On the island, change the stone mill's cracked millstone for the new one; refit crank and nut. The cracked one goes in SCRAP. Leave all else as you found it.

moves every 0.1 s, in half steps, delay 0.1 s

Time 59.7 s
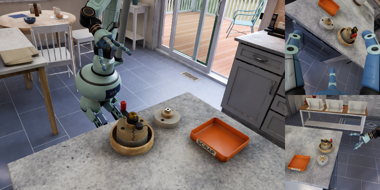C533 R472601482560554441431497428142t500418647i571541647m429541647e460542599

hold
R500496500
R500488500e498488502
R500476500e496474501
R500464500e494464501
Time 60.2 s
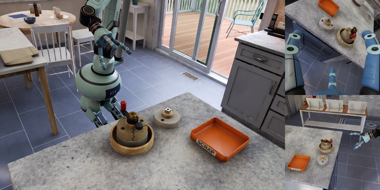C533 R472599482560554441431497428142t500418647i571541647m429541647e460542599

R500454500e495460503
R500448500e497460504
R502454500e497460504
R502458500e498460502
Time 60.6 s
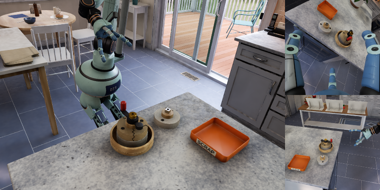C533 R472588482560554441431497428142t500418647i571541647m429541647e459533600

R500460498e498460500
R500458498e498460500
R500456500e498458502
R500456500e498456500
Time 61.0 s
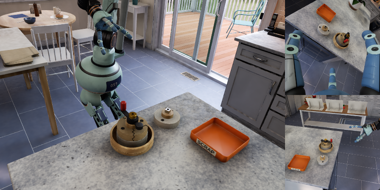C533 R472580482560554441431497428142t500418647i571541647m429541647e458525600

R500458500e498456500
R500460498e498456500
R500462498e496456499
R502460500498500498500e496454499
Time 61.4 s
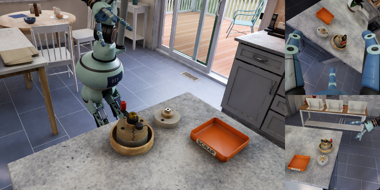C533 R472570482560554441431497428142t500418647i571541647m429541647e458515600

R502460500e496452499
R500460500500500500500e494452499
R500468500e495454497
R500478500e493458496
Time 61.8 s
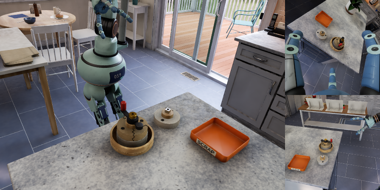C533 R472561482561553440431497428142t500418647i571541647m429541647e457505600

R500490500502500502500e495474497
R500502500
hold
R493494505
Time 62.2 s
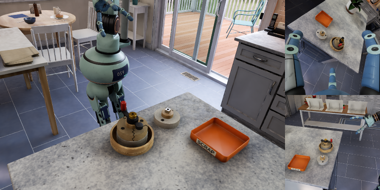C533 R472560482560554441431497428142t500418647i571541647m429541647e456499599

hold
hold
B503499498
B510495494
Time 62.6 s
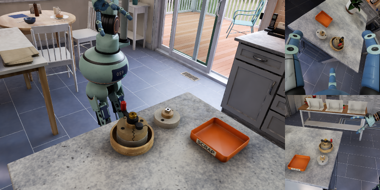C533 R472559482560554441431497428142t500418647i571541647m429541647e456499599

R500500500 B521489487
B532483480
B541477474
B547473470
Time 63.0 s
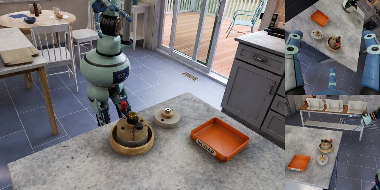C533 R471559474558553438428497430142t500418647i571541647m429541647e460499591

B552471467
B555470465
B555469465
B552470466
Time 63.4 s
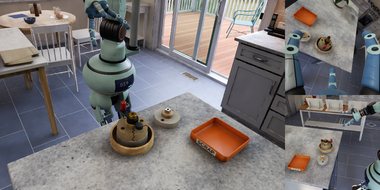C533 R469559444551554432421497439142t500418647i571541647m429541647e470499566

B548473469
B543476473
B535481478
B525486483
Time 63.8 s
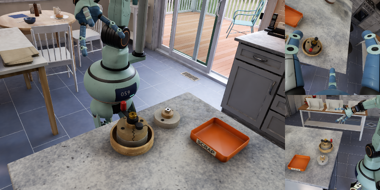C533 R465560423545554429416497445142t500418647i571541647m429541647e476499541

B514493491
hold
hold
hold
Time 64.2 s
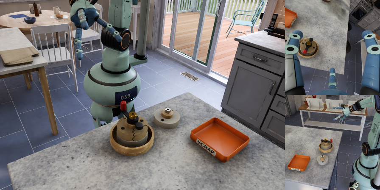C533 R463559415542554427415497448142t500418647i571541647m429541647e478499532

hold
hold
hold
hold
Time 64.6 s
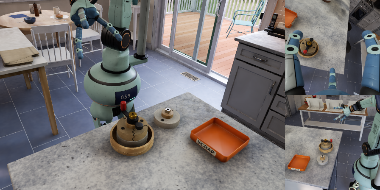C533 R463559415543554427415497448142t500418647i571541647m429541647e478499533

R506508499507500495500t500503500i497498500m503498500
R515516495516502491500t500512500i490494500m510494500
R522526492525504489500i490494500m510494500
R526532493529504485500t500510499i491495499m509495499
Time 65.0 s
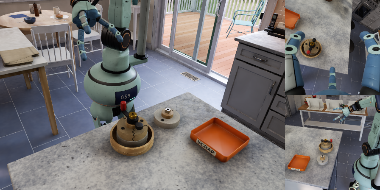C533 R464561415544556430414503449139t500422647i567538647m433538647e477499531

R525532495531504486500t500507499i491495499m509495499
R524532494533506488500t500506500i490495500m510495500
R525532495533508490500t500506500i489494500m511494500
R525534495533508490500t500506500i489494500m511494500
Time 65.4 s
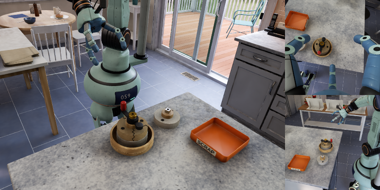C533 R470568414547567443414523455112t500435646i554531646m446531646e473499525

R524534494532510492500t500507500i490494500m510494500
R522534494532512494500t500508500i490494500m510494500
R524534494531512496500t500508500i490494500m510494500
R523534496531514498500t500509500i490494500m510494500
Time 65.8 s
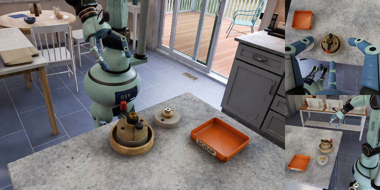C533 R476577413548578459412539472084t500444646i541524647m459524647e470499518

R521534496533516500500t500509500i490494500m510494500
R521534496532516502500t500511500i490494500m510494500
R520534494530516504500t500512500i494497500m506497500
R520532494527518505500t500512500i496498500m504497500
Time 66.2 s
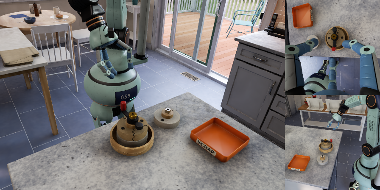C533 R481585412543586473410542492059t500456646i529517647m471517647e469500510

R520534494527520507500t500512500i497498500m503498500
R520534494526522511500t500504499i493496498m507496498
R518532491524522513500t500519493i473485487m527485487
R518532491522522513500t500505499i494496498m507496498
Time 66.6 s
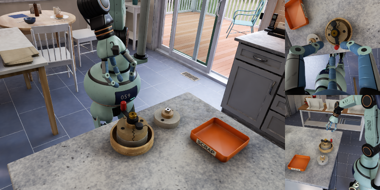C533 R485593411533593486408535515042t500468646i524514646m476514646e470501502

R518532489520524514500t500520493i480488489m521488489
R520532490517526518500t500494504i514508507m485508507
R521530488515526519500i513508506m486508506
R521530486513526519500m483510507
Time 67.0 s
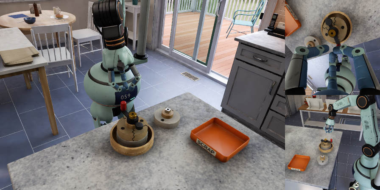C533 R489600409520598495409520536017t500479644i513507642m488507642e472504493

R520530483510526520500
R520528483508526520500
R519524485505522517500
R516518489501518515500
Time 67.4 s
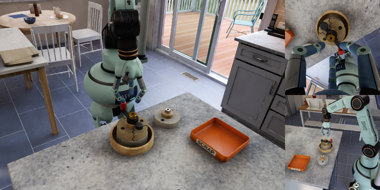C533 R493606406505600500416504554041t500471647i524514647m475514647e476508485

R509508494500510508500
R502502498
hold
hold
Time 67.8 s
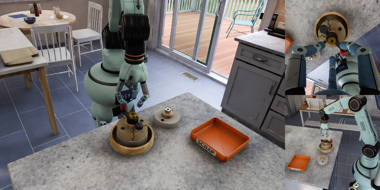C533 R494608405500600500420500559041t500471647i525515647m475514647e479509482

R500522500500506500500
R502542500500510500500
R502544498500508500500
R500534498
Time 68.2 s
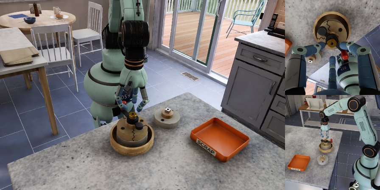C533 R494614405500600501422499563041t500471647i525515647m475514647e479510480

R500530500
R500530502
R500528502
R500524500
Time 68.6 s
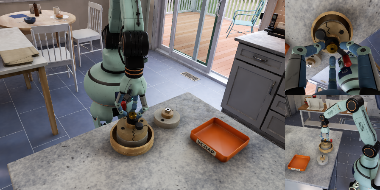C533 R494621405500600500423500564041t500471647i525515647m475514647e480512477

R500514500
hold
R500500500
Rt500505500i495497500m504498500
hold
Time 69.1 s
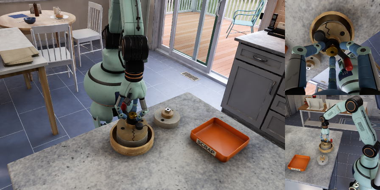C533 R494623405500600500423500564041t500471647i525515647m475514647e480513476

Rt500505500m504498500
Rt500505500i495497500m504497500
Rt500505500i495497500m504497500
Rt500503500i495497500m504497500
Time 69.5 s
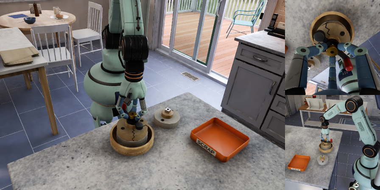C533 R494623405500600500423500564029t500477647i519511647m480512647e480513476

Rt500500499i499499500m505498500
Rt500507497i492495496m507496497
Rt500513495i485491492m513492493
Rt500513495
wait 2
R500500500500482500500
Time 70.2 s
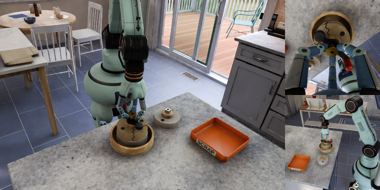C533 R494623405500600500423500564025t500479647i517510647m482510647e480513476

R500500500500464500500
R500500500500456500500
R500500500500456500500i488490492m513494493
R500500502500456500500i489488493m514496493
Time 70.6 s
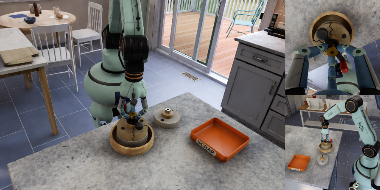C533 R494624405500600500409500541024t500479647i515512647m481507646e480513476

R500498502500456500500t500513494i489486492m517497492
R500498500500456498500t500514494i488484491m519498492
R500498500500454498500t500516493i486482490m521498491
R500498502500454500500i487480490
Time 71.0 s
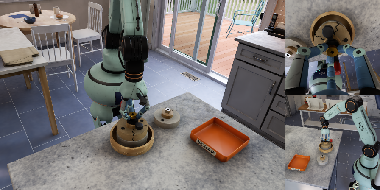C533 R495624405500600500400500510024t500479646i513514646m481505646e480513476

R500500500500454500500i488479489m521500491
R500500498500456500500i488477489m520502492
R500498498500458500500i489474488m521504492
R500498498500474500500
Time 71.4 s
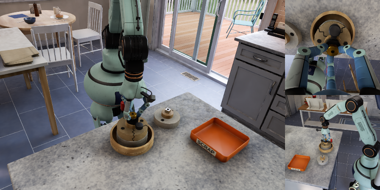C533 R495624405500600500402500480023t500480646i513516646m482503645e480513476

R500500498500490500500i490473488m521505492
hold
Rm516498492
R503500496500496500500t500518492i487474487m515493492
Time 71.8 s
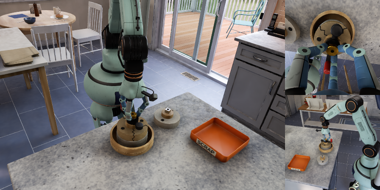C533 R494623405500600500405500469023t500479647i515513647m488513645e480513476

R503500496500482500500t500519490i486473485m515491491
R503500496500466500500t500519491m514491492
R503500496500458500500
R504500499500458500500
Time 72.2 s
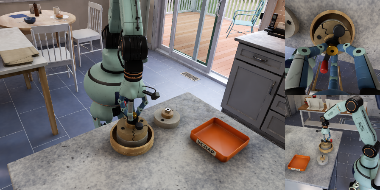C533 R494623405500600500410500456023t500479647i516512647m489512645e480513476

R504500499500458500500i484475485m512491493
R504500499500460500500t500519490m511490493
R506500499500476500500
R506500499500492500500m509489493
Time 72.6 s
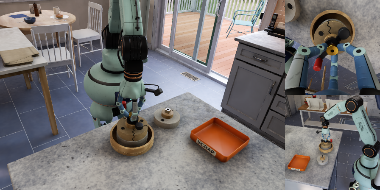C533 R494623405500600500428500430023t500479647i517511647m489512645e480513476

hold
hold
R506500499500458500500t500516493i486480489m505491496
R506500499500416498500t500514494i488483491m502492498
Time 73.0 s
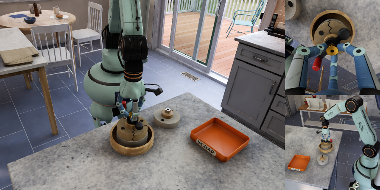C533 R494623405500600500434500424023t500478647i517511647m488511645e480513476

R506500501500402498500t500512495i490485493m500494499
R504500503500398500500t500511496i491486494m499494499
R504500503500398500500t500510496i493487494m499495499
R504500503502398500500i493488495m499496500
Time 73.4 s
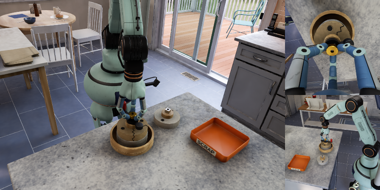C533 R494623404500600499503499400024t500478647i516512647m485510646e480513476

R501500504502400500500t500509496i494488495m500498499
R501500504502400500500i495488496m501499500
R499500504500400500500t500508497
R499500504500398498500m501499500
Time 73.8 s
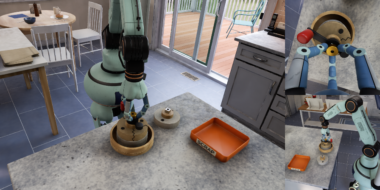C533 R495623404500600500571500430025t500479646i516513647m483509646e480513476

R499500504502398500500i495488496
R499500504502398500500
R497500504502398500500
R497500504500398500500i496489496
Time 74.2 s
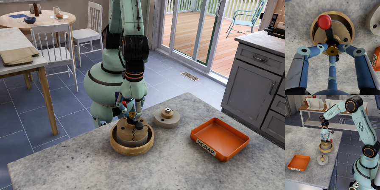C533 R495623405500600500600500499025t500479647i516513647m483510646e480513476

R498500502500398500500t500507497
R498500502500400500500
R496500501500400500500
R496500501500400500500
